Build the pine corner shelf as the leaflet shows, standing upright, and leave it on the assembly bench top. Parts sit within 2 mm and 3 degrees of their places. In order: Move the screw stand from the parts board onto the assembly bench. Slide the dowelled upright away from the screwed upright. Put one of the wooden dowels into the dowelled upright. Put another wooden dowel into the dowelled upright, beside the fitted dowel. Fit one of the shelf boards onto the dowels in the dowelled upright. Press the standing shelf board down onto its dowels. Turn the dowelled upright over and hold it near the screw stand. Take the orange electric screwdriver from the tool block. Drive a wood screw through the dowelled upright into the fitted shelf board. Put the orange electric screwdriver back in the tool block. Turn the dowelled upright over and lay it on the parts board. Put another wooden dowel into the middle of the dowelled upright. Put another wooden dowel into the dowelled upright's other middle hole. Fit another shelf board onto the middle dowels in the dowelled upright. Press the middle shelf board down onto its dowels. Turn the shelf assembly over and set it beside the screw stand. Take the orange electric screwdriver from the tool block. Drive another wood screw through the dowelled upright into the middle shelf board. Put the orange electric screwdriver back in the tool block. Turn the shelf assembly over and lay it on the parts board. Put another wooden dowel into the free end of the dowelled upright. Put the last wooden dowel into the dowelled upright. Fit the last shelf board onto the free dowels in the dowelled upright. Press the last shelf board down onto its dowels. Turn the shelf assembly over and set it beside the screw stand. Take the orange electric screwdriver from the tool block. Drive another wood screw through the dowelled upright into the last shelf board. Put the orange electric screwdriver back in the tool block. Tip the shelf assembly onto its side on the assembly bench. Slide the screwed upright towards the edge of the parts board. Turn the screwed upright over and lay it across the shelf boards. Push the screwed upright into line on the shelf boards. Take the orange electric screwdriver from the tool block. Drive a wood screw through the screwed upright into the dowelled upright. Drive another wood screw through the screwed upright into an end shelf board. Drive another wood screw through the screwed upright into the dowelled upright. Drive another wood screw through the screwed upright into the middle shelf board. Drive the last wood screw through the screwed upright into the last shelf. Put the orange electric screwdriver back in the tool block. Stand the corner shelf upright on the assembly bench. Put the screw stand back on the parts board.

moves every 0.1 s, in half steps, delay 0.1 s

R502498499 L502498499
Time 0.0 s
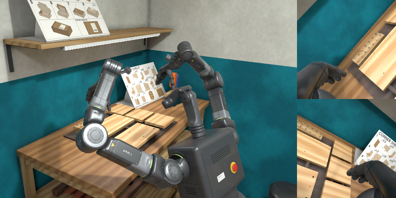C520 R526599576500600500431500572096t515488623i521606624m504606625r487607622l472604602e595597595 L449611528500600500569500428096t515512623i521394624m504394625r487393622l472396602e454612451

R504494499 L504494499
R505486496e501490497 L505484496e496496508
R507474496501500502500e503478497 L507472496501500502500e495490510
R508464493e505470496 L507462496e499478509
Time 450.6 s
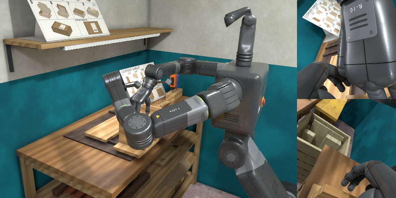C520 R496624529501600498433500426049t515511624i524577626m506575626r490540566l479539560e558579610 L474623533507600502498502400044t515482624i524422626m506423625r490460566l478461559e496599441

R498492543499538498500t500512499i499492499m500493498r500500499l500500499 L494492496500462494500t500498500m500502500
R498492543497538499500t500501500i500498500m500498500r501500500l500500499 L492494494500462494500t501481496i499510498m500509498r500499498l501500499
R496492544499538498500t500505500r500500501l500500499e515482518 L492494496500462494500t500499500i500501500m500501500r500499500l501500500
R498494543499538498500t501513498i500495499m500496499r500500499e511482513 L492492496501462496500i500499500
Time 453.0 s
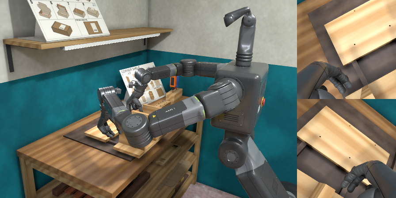C520 R489644572534590473422543545038t515520624i524573625m506573625r490540566l478539560e562583615 L465649530554584494575449457038t515480624i523427625m506427625r490459566l479461560e494605453

R501526502494500489500
hold
R503498501
hold
hold
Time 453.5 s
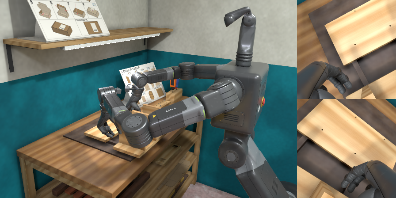C520 R488648572540586469425550543038t515520624i524573625m506573625r490540566l478539560e560586611 L465648530553584494575450457038t515480624i523427625m506427625r490459566l479461560e495605453

hold
hold
R502496499 L500496500
hold
R503496501 L503496501
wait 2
R503520501496500495500 L503520501496500495500
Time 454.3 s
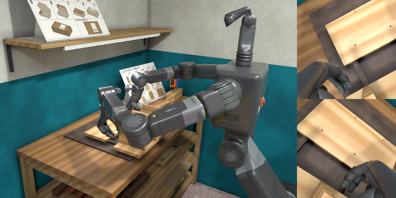C520 R488648572540587469425550543038t515520624i524573625m506573625r490540566l478539560e560586611 L464648530553584494575450457038t515480624i523427625m506427625r490459566l479461560e494605453

R503544501492500490500 L503544501492500490500
R503556501491498486500 L503556501491500486500
R504554501491498486500 L503554501491500486500e501510527
R509554497491500486500 L508552497492500488500
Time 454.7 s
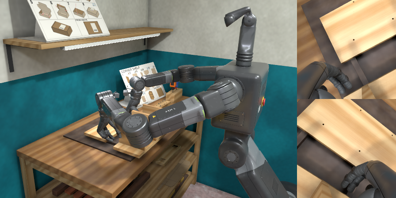C520 R488655572545583466428556541038t515520624i524573625m506573625r490540566l478539560e558591608 L464656530558581491572443459038t515480624i523427625m506427625r490459566l479461560e495607457

R515548495494500487500 L513544495494500489500
R526530489 L526530489496500493500
R532512483499500498500 L533514485
R524502490 L525502485
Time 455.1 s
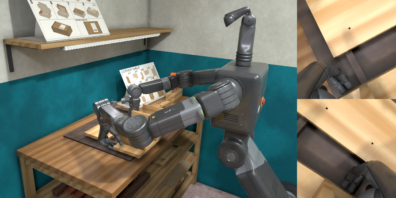C520 R491665571552576462433564537038t515520624i524573625m506573625r490540566l478539560e557597604 L467665529565575487566436462037t515480624i523427625m506428625r490459566l479461560e495610460

Lm500498501
Ri500498500 Li500502500
Rm500502501 Lm500497501
Rt500504500i500499500m500499501 Lt500498500i500501500m500501501
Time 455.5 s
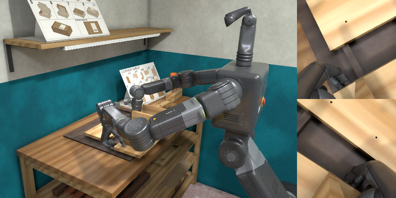C520 R494665570552577462433564538037t515520624i524574626m506572625r490540566l478539560e559597606 L470665528564575487567436462038t515480624i524425625m506429625r490459566l479461560e496610457

Rt500505500m500497501 Lt500495500i500499500m500504501
R504498499t500505500i499500500m500496500
R504496499t500504500m500495500 L504496501t500496500m500505500
R504494501t500499500i500501500m500495500 Lt500496500m500506500
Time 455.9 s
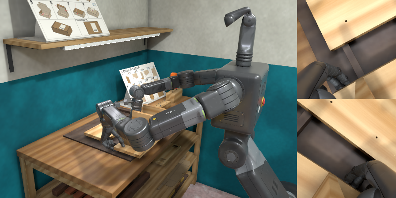C520 R494665569552577462433564538031t515525624i524574625m506569625r490540566l478539560e559598606 L470666527565575487567436462032t515476624i524425625m506433626r490459566l479461560e496610457

Rt501510498i500494499m500495498r500500499l501500499 L503494501t500501500i500501500m500501499
R503494501t503531488i499482495m499485493r500500497l501500497 Lt501480494i499511498m499510495r500500498l500500499
Rt506548474i497473491m499476487 L503492501501500502500t504460482i498522494m499519490r500500497l500500497
R501494502t507549470i497473490m499474486r500500497l501500497 Lt507449469i497528490m499526485l501500497
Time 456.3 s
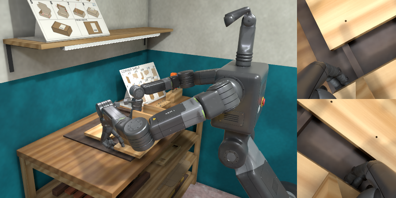C520 R494665569553576462434565538024t516529623i524570624m506566625r490540565l479539558e559597606 L470665527565575487566436462025t515473624i523429625m506436625r490459565l479461559e496610457

R501498502t507549470i497475491m498474486r500500497l501500497 Li498524492r500500497
R501504502501500504500t507548470i498479493r500500497e499494504 L500504500t507450469m499525486r500500497l501499498
Rr500500497l500500498 L498506501t507452470l500500498
R501504504r500500497l500500498 L500504500i497521492r500500497l500500498
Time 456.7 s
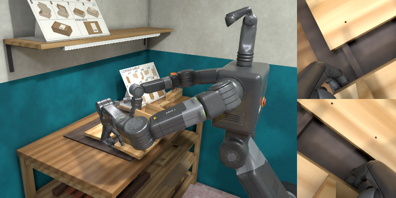C520 R494663569553575461434566537016t515532623i522565623m506563624r490540561l479539555e558596606 L470663527566574486566435463017t516469623i524434624m505439624r490460562l479460556e496610458

L500502500r500500497l500500498
Rr500501497l500501498
L500502500r500499497l500499498
hold
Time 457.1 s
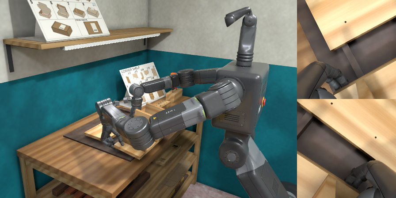C520 R494663569553575461434566537016t516533622i523565624m506563624r490540558l479540553e558596606 L470663527566574486565434462017t516468623i522435624m506439624r490460559l479460553e496610458

hold
R496482506504500507500t507546471r499501499l500501499 L495482504503498509500t506453471r499499499l500499499
R491460510506500511500 L492458507506498511500
R487438513510500516500 L488436508510498516500
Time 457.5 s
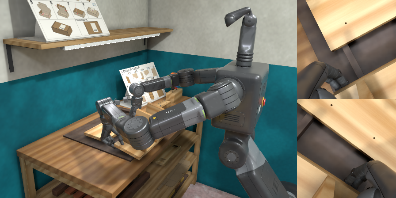C520 R494661569553576461434565537013t516536621i522564624m506563625r490541557l478541552e558595607 L470661528565575486567436462014t516466622i522436624m506439624r490458557l478459552e496609458

R489424512512500521500t506541474i498479491m498475485r500502499l500501499 L490424508511498520500t505458473i499520492m499526485r500499499l500499499
R494414508515500525500 L496416506513500525500
R500414506515500526500 L503412501514500527500t505461475m499527484r500499499
R501414504517500530500e517444530 L504414499516500528500
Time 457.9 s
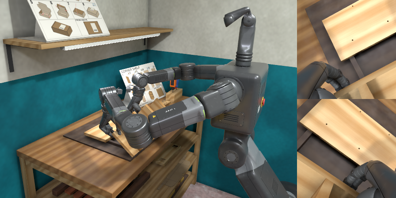C520 R492647571542585468425552542010t516537621i523562623m507562624r490543556l478542551e560588612 L467646529553584493575449458010t516462621i522437623m506438625r490458556l478458551e495605453

R501418504517500532500 L506422498516500528500
R504428501517500530500i498483493m498477487 L504432499517500530500
R504436501517502530500 L502440499517498530500t506458473i499514495m499524486e505482460
R504442501517502530500t506542472i498485494m498478488 L502448499516498528500t506456471i499511496e508484461
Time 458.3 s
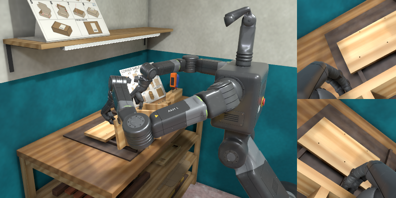C520 R491632571521596480416528546010t515536622i523560623m506561623r490543556l478542550e564577619 L467631530533594505584473452010t515465623i522441622m506441623r490457556l478458551e495600444

R503448503517500530500 L504452499516500528500
R501450504517500530500 L502454499516500528500
R503452503518502528500 L502458499519500530500
R503454503518502528500 L500460500519500530500
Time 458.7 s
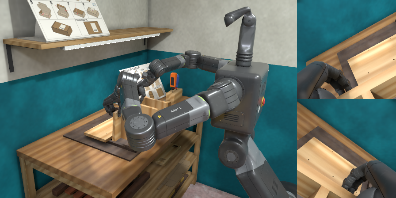C520 R490622572498600492413502549009t515536622i523561623m507561623r490543556l478542550e567572622 L466622530512598517587498451010t515465623i523441622m506441623r490457556l478458551e497598436

R503458501517500530500e508476506 L500462500516500528500
R503460503517500530500 L500462500516500528500
R503458503517500530500 L502464499517498530500
R503458503517500530500 L502464499517498530500
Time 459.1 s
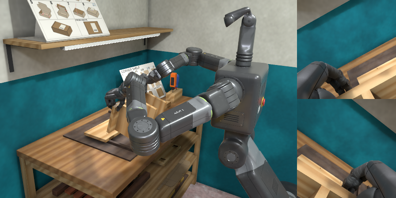C520 R489615573477597505415477548009t515536622i523561623m507561623r490543556l478542550e569567622 L465614531491595529584523452010t515465622i523440622m506441623r490457556l478458551e500598430

R503462503516500528500 L502464499516500528500
R503468501512502523500 L500470500512500523500
R503474501510502518500 L500476500510500518500
R503484501506500511500 L500486500506500511500
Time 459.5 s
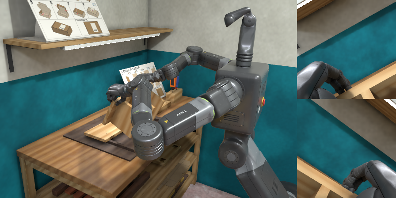C520 R488608573459590515422457544009t515536622i523561623m507561623r490543556l478542550e569566622 L464608531473588539578544456010t515465622i523440622m506440623r490457556l478458551e503598425

hold
hold
hold
hold
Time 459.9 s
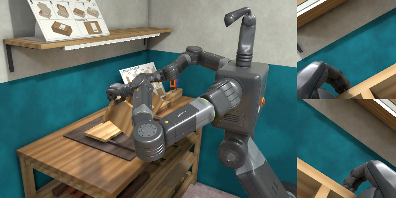C520 R488607573456588517423453543009t515536622i523561623m507561623r490543556l478542550e569566622 L464607531470586541576547456010t515464622i523440623m506440623r490457556l478458551e504599424

R515494520500502500500e515492514 L511496520
R527494542500504500500e530494526 L519496544500502500500
R538494567500508500500e548496541 L528496569500506500500e471518565
R544496578500508500500e558498546 L530496583500508500500e471518576
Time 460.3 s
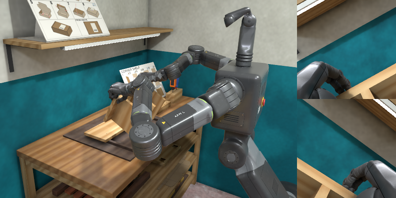C520 R491607579456588518424453545009t515537622i523561623m507561623r490543556l478542550e572565625 L466607537471586541576547455010t515464622i523440623m506440623r490457556l478458551e502601429

R546494586500508500500e567498549 L535496590500508500500e471522588
R548494585500508500500e575500546 L535496590500506500500e475522593
R548494585500508500500e579502545 L536496591500508500500e480516596
R549494587500508500500e583504539 L536496591500508500500e486512596
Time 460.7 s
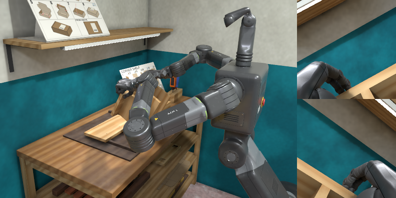C520 R500607596458588520426453549009t515537622i523561623m507561623r490543556l478542550e586565635 L473607556473586543573547451010t515464622i523440623m506440623r490457556l478458551e496605447

R549496587500508500500e584504535 L536496591500508500500e491508596
R548496585500510500500e584504530 L536496591500506500500e496506594
R548494585500510500500e584506524 L534494592500506500500e500502593
R546492586500508500500e585508519 L533496590500508500500e505498589
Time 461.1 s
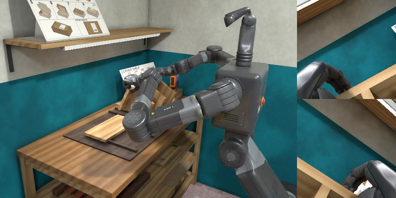C520 R509607615459588522429454553009t515537622i523561623m507561623r490543556l478542550e603566643 L480607576476586544571547447010t515464622i523440623m506440623r490457556l478458551e494607467

R546494584500508500500e586508515 L533496590500508500500e508498586
R548494583500508500500e582508510 L533496590502508499500e515494586
R548496583500508500500e580510504 L533496590502508499500e518492585
R546494584500508500500e574510500 L533496590500508500500e522490583
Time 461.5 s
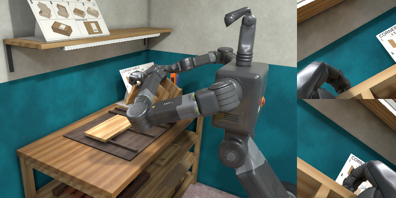C520 R519607633460588524432454557009t515537621i523561623m507561623r490543556l478542550e622568646 L487607596479586546567547442010t515464622i523440623m506440623r490457556l478458551e496607486

R545494582502508499500e571512497 L533496590500506500500e526488582
R545492582502508499500e566510494 L532494588502506499500e529484579
R544492578500508500500e559510493 L531494584502506499500e532482574
R539492569501508502500e550508491 L528496575503506501500e531480566
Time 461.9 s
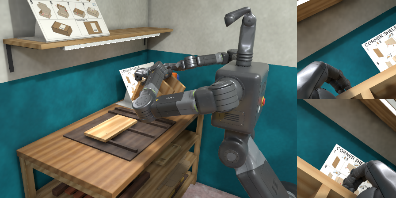C520 R528608651462589527435454561009t515537621i523561623m507561623r490543556l478542550e637571645 L494607616482587547564546439010t515464622i523440623m506440623r490457556l478458551e501604503

R531494555501506502500 L523496560501506502500e522474552
R522494541500504500500 L517494543502504499500e512468536
R513494521 L507496521e505476521
R506490504502502499500
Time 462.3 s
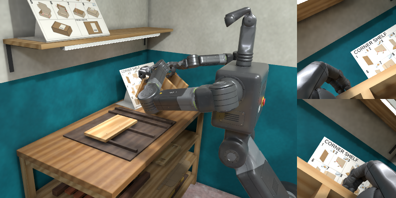C520 R534608663463589528438454563009t515537621i523561623m507561623r490543556l478542550e645572644 L499607629483586547561547437010t515464622i523440623m506440623r490457556l478458551e506599514

hold
R501492496
hold
R501494496
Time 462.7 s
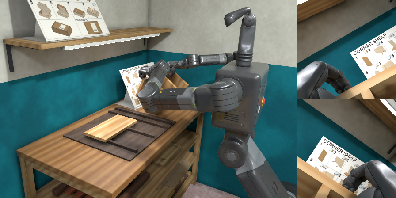C520 R534607663463588529438454563009t515537621i523561623m507561623r490543556l478542550e646572644 L499607629483586548561547437010t515464622i523440623m506440623r490457556l478458551e506598514

R498494494 L496496493 B499498500
R495494491t506541474m498477487 L492496490 B499497500
R494492489 L490494489 B498495500
R494492487 L489494487500500500500 B498494500
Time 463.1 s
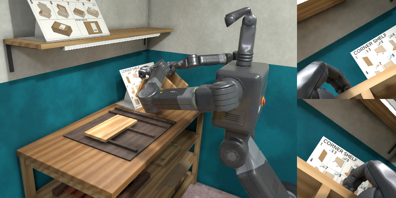C520 R534608663463588529438454563009t515537622i523561623m507561623r490543556l478542550e646572644 L499607629483586548561547437010t515464622i523440623m506440623r490457556l478458551e506598514

R491494486 L488496485 B497492501
R489494487 L486496484 B497491501
R486494484 L483496482 B496490500
R483492482 L481494481 B496490500
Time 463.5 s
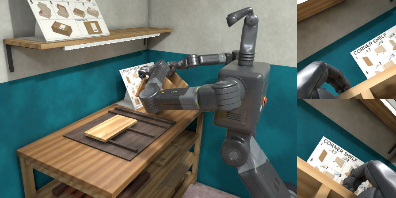C520 R534608663463588528438454563009t515537622i523561623m507561623r490543556l478542550e645572647 L499607629483586548561547437010t515464622i523440623m506440623r490457556l478458551e507598514

R483494481 L480496479 B495489500
R482492479 L477496476 B495487501
R482492479 L477496476 B495486500
R481492481 L480494477 B495486500
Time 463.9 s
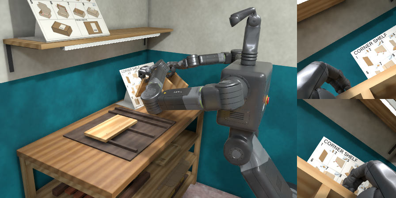C520 R534607662463588528438454563009t515537622i523561623m507561623r490543556l478542550e644571651 L499607629483586548561547437010t515464622i523440623m506440623r490457556l478458551e509599514

R478494480e468490500 L477496476 B494486500
R477494476e466488501 L474496475 B494485501
R476492474 L474496473 B494484501
R476494474 L474496473 B494484501
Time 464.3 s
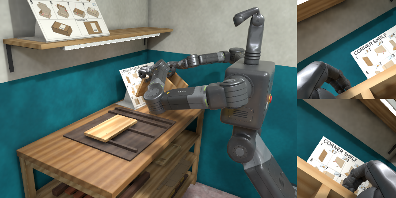C520 R534607663463588528438454563009t515537622i523561623m507561623r490543556l478542550e643570656 L499607629483586548562547437010t515464622i523440623m506440623r490457556l478458551e512599514

R477494476 L474496475 B494484500
R479492476 L474496475 B494484500
R476492474 L472496474e488492479 B493484500
R477494476500502500500 L474496475 B494485501
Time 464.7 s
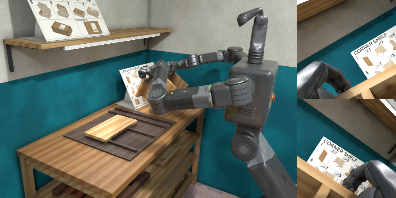C520 R534607663463588528438454563009t515537622i523561623m507561623r490543556l478542550e642569661 L499607629483586548562547437010t515464622i523440623m506440623r490457556l478458551e516599514

R477492476 L476494474500500500500 B494485501
R478492478 L476496474 B494485501
R480494479 L476496479 B494486500
R483494481 L480496477 B495486500
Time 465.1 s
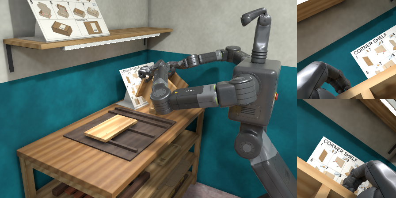C520 R534607662463589528438454563009t515537622i523561623m507561623r490543556l478542550e640568664 L499607629483586548562547437010t515464622i523440623m506440623r490457556l478458551e519598513

R483494481 L480496479 B495487500
R483494482e476494498 L480496479 B496488501
R485492482e479492494 L483496481 B496490500
R488492483e482494496 L483494482 B496491500
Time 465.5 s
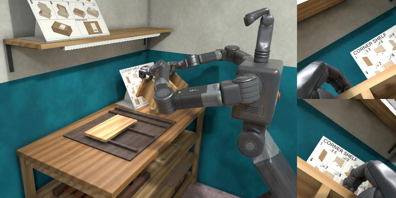C520 R534608663463588528438454563009t515537622i523561623m507561623r490543556l478542550e639568667 L499607629483586548561547437010t515464622i523440623m506440623r490457556l478458551e523598513

R491494486e484498497 L486496484 B497492500
R494492487e486498496 L491494486500500500500 B498493501
R493492492e489498498 L492496488 B498494500
R496494493e490498497 L492496490 B498496500
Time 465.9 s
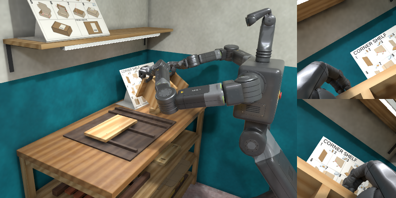C520 R534607663463588528438454563009t515537622i523561623m507561623r490543556l478542550e638567669 L499607629483586548561547437010t515464622i523440623m506440623r490457556l478458551e525598513

R497494492e493498498 L495496491 B498497500
Re497498499 L497494492t505457470m499523487
hold
hold
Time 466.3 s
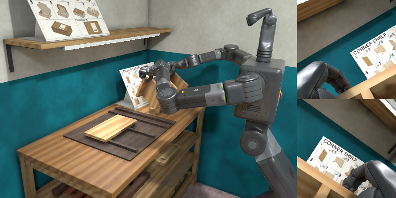C520 R534608663463588528438454563009t515537622i523561623m507561623r490543556l478542550e638567669 L499607629483586548561547437009t515464622i523439623m506440624r490457556l478458551e526598513

Rt505540474
hold
hold
hold
R523496505506496506500 L528496501504496507500
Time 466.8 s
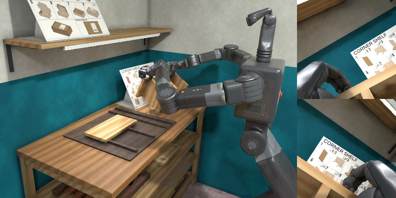C520 R534608663463589528438454563009t515537621i523561623m507561623r490543556l478542550e638567669 L499607629483586548561547437009t515464622i523439623m506440624r490457556l478458551e526598513

R546498516511492513500 L557498506511492513500
R570500527515488518500 L586502511515488518500
R582500531516486522500 L600500514517486519500
R588502533519486523500 L605502517518486521500
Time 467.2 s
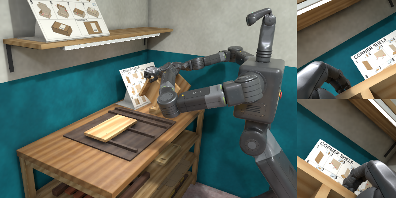C520 R541608666455583532439445557009t515537621i523561623m507561623r490543556l478542550e649571672 L508607631473581552560556443009t514463622i523439623m506440624r490457556l478458551e529604515

R586502534519484523500 L605504517519486523500e543550546
R583502533521484524500 L604506515519484525500t506458472m499525486e547546551
R581502532521486524500 L600506514521484524500e553542556
R575508527522486526500 L591512513522486526500e555540551
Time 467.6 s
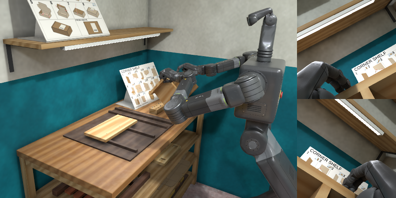C520 R558609674438569536444428542009t515537621i523562623m507561624r490543556l478542550e676577670 L530608635455568558555572458009t515463622i523438623m506439624r490457556l478458551e538615524

R565510524522488528500 L580514513520488529500e550532542
R551520519520492529500t505539475m498476485 L562522508520490529500e537518534
R534524514521494531500 L542526507520494529500e527512523
R520528508522496533500 L522530503521496531500e521514512
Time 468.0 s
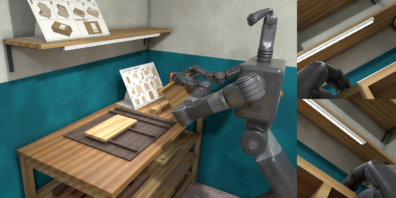C520 R572612680423550540457414526009t515538621i523562623m507561624r490543556l478542550e690579665 L547612638438548562542587475009t515463621i523438623m505439625r490457556l478458551e548622533

R507530502520498533500 L508534499519498531500t505460473i498516494m499526484
R500532500519498531500t504538476i498482492 L499534498519498531500e521522499
R499530498519500530500 L497532497517500530500e527530497
R499524498515500526500 L499528496513500525500e527530497
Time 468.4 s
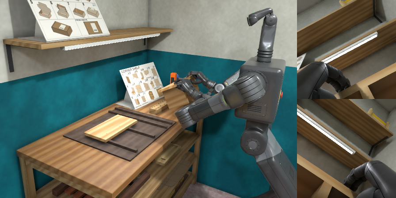C520 R574618681414526543477403512009t515538621i523562624m507561624r490543556l478542550e682584668 L549618640429524566522597489009t515462621i523437624m506439625r490457556l478458551e552626534

R501518496512500521500 L501520496511500520500e520518502
R501506496 L501508497508502512500e512506504
R501496496504502505500 Le505500502
hold
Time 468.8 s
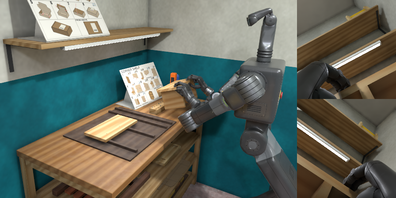C520 R573623682411510544491401504009t515538621i522562624m507562624r490543556l478542550e674589670 L549622640427508568508600496009t515462621i523437624m506439625r490457556l478458551e556630534

hold
hold
hold
L501496496
R500494494 L500496494
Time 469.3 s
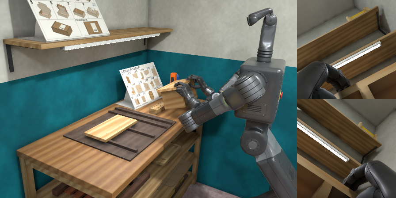C520 R573622682411510545491400504009t515538621i522562624m507562624r490543556l478542550e673589670 L549622640427508568508600497009t515462621i523437624m506439625r490457556l478458551e556630534

Lt504461475i498517493m498527483
R500494494t504537477m498475484
hold
hold
R501512497501498504500 L503514497501498502500
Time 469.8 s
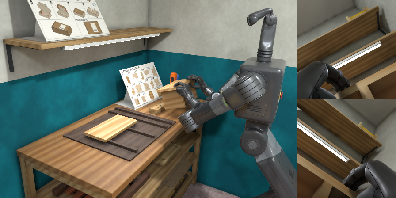C520 R573622681411510545491400504009t515538621i522562624m506562624r490543556l478542550e673589670 L549622639427508568508600497009t515462621i522437624m506439625r490457556l478458551e555630533

R504532499e473516503 L506532498e525518504
R509540497503500503500 L511542496501498504500e534528499
R514536493504500505500 L518540492503500503500e534526499
R523532486504500507500 L524532483504500505500
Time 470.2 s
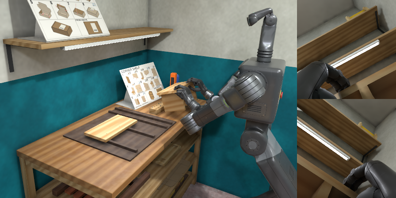C520 R574628681411509544492400503009t515538621i522562624m506562624r490543556l478542550e669592670 L550629639426507567506600497009t515462621i522437624m506439625r490457556l478458551e559633533

R531526479504500507500 L531526479504500507500e528522495
R532524476504500507500 L533526478504500507500e535528490
R533526478504500507500e506528492 L533528478504500505500
R527528480504500507500e508528491 L528530482504500505500
